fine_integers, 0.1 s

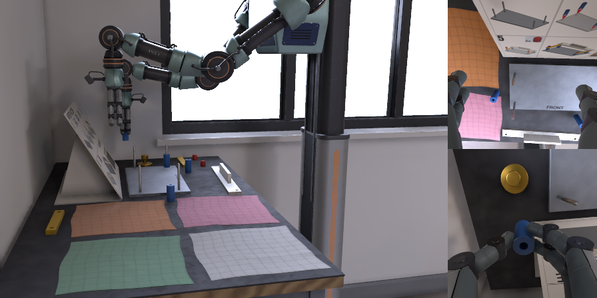R 581 -282 146, 0 1 -100, 1 100 1, 13, tips 0 -17 145, 12 13 146, -12 15 147. L 613 99 242, 0 0 -100, 0 -100 0, 126, tips 0 75 145, 12 -74 147, -12 -74 147. Base. Camera 598 1539 426, -21 -96 -19, -98 22 1
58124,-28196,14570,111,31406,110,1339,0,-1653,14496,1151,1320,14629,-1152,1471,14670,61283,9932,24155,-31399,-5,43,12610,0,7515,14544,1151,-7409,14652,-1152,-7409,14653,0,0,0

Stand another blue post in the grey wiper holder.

57303,-24536,14945,104,31432,116,0,0,-185,13904,1152,244,14233,-1152,182,14177,61287,9968,24149,-31403,-4,46,12610,0,7516,14543,1152,-7409,14653,-1152,-7409,14653,11,1,0
